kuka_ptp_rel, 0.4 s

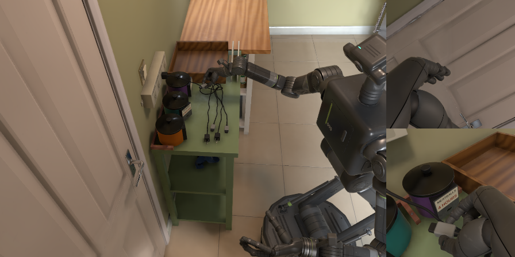R joints 1 44 30 102 27 -68 75, 455 -599 970, 65 18 -74, 26 -97 -1, 8, tips 15 31 124, 16 63 125, 6 45 63, -10 42 56, -22 42 50. L joints 1 30 20 122 69 -33 69, 476 299 1141, 55 -82 16, -83 -56 -2, 96, tips 15 12 123, 21 -106 124, 4 -106 125, -13 -107 122, -28 -104 102. Torso joints 324. Base. Camera 675 698 2056, -7 -68 -73, -98 18 -7

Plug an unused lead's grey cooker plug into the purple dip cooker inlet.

R: PTP_REL {A1 4.89, A2 -3.38, A3 -2.63, A4 -5.37, A5 -15.73, A6 -2.43, A7 10.68}
R: GRIP(0.0)
